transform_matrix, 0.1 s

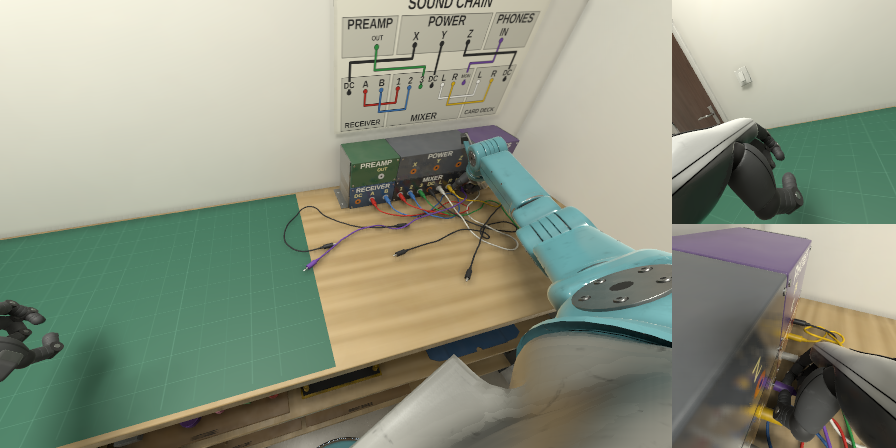R 479 -729 16, 54 6 -84, -40 -86 -32, 0, tips 15 39 105, 18 59 107, 7 45 63. L 524 242 119, 38 -28 -88, -90 -32 -29, 12, tips 17 -28 107, 17 -66 108, 6 -44 74. Base. Head -33 45. Camera 149 -44 509, 59 -39 -71, -55 -84 0
right matrix: 0.742 -0.400 0.538 0.479 -0.507 -0.860 0.059 -0.729 0.439 -0.317 -0.841 0.016; gripper: 0.000; thumb: 0.015 0.039 0.105; index: 0.018 0.059 0.107; middle: 0.007 0.045 0.063
left matrix: 0.198 -0.902 0.383 0.524 -0.905 -0.318 -0.283 0.242 0.377 -0.290 -0.880 0.119; gripper: 0.012; thumb: 0.017 -0.028 0.107; index: 0.017 -0.066 0.108; middle: 0.006 -0.044 0.074
base: 0.000 0.000 0.000
head: -0.577 0.785

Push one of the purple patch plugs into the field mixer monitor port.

right matrix: 0.744 -0.391 0.541 0.482 -0.503 -0.862 0.070 -0.729 0.439 -0.324 -0.838 0.016; thumb: 0.021 0.063 0.087; index: 0.024 0.034 0.088
left matrix: 0.198 -0.903 0.382 0.525 -0.905 -0.318 -0.282 0.242 0.376 -0.290 -0.880 0.119
head: -0.579 0.785
